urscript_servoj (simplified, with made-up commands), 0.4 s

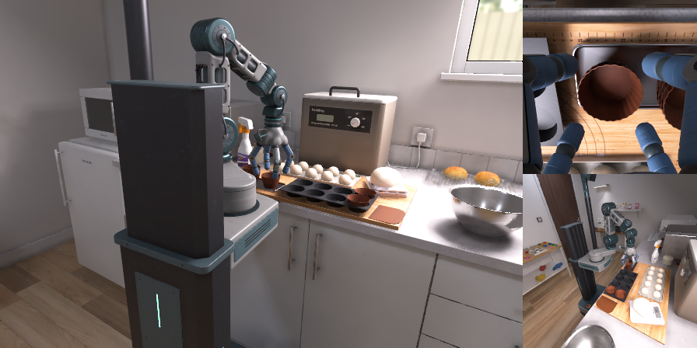R joints -50 72 -7 139 0 48 -63, 389 38 932, 0 0 -100, 75 66 0, 85, tips 0 -52 158, 53 0 158, 0 53 158, -52 0 158. Torso joints 581. Base. Camera -632 -446 1281, 85 43 -31, 46 -89 2
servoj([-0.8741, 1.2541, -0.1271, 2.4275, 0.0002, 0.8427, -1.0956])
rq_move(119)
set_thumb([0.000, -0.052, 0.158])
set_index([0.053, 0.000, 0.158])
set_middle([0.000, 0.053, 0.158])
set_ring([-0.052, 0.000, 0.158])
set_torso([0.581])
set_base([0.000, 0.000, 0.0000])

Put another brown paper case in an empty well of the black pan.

servoj([-0.9722, 1.3706, -0.0362, 2.3915, 0.0006, 0.7862, -1.1148])
rq_move(145)
set_thumb([0.000, -0.044, 0.158])
set_index([0.043, 0.000, 0.158])
set_middle([0.000, 0.043, 0.158])
set_ring([-0.045, 0.000, 0.158])
